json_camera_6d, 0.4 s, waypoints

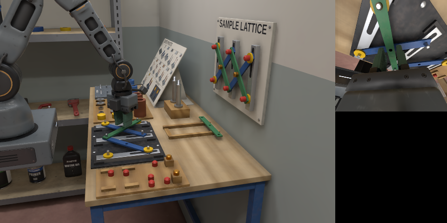R -156 36 1022, 0 94 35, 85 18 -49, 27. Base. Camera 440, 0 -94 -34
{"arm": {"position": [-0.156, 0.036, 1.022], "rotation": [0.519, -0.295, 0.802, 0.855, 0.179, -0.487], "gripper": 0.027}, "base": [0.000, 0.000, 0.000]}

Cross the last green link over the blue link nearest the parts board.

{"arm": {"position": [-0.003, 0.008, 1.039], "rotation": [0.132, -0.399, 0.908, 0.978, -0.094, -0.183], "gripper": 0.030}, "base": [0.000, 0.000, 0.000]}
